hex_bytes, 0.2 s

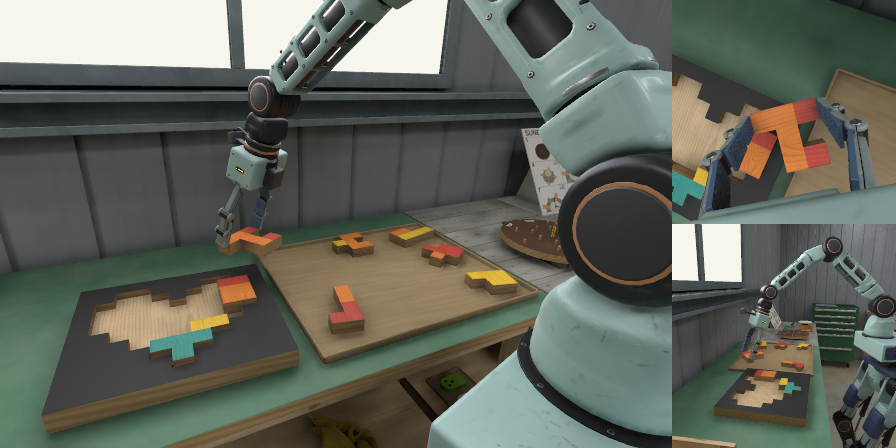R -185 313 728, -30 94 17, 48 -1 88, 88. Camera 438, 1 37 93, 100 -3 0

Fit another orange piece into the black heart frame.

87358482D90E7F34FA6E3
